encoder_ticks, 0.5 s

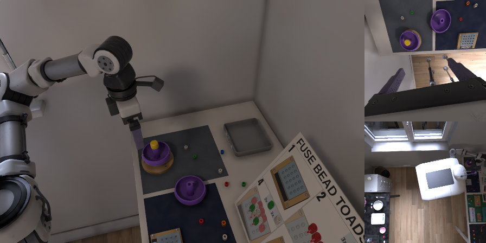R joints -90 109 56 118 55 109 140, 546 140 241, 0 0 -100, 0 -100 0, 110. Torso joints 516. Base. Camera 501 -424 764, 23 69 -68, 92 -38 -8
1028,3289,2681,3392,2678,3283,3637,110,516,0,0,2048

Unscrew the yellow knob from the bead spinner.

1026,3262,2824,3333,2790,3216,3738,46,516,0,0,2048
